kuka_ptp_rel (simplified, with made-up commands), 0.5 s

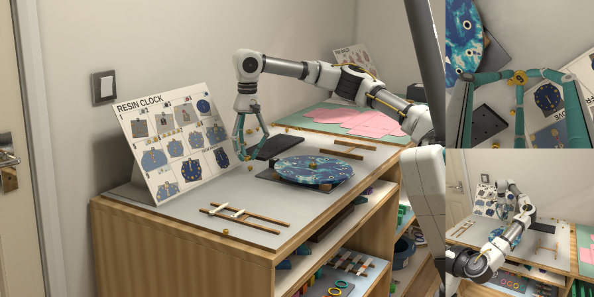R joints 127 19 -91 66 -77 101 -157, 683 -13 905, 0 0 -100, 90 43 0, 24, tips 0 -18 198, 16 10 199, -16 10 199. Torso joints 124. Base. Camera -227 1236 1418, 60 -74 -30, -78 -63 0

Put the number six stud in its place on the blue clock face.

PTP_REL {A1 2.92, A2 11.82, A3 2.75, A4 22.47, A5 4.77, A6 1.11, A7 12.97}
GRIP(9.6)
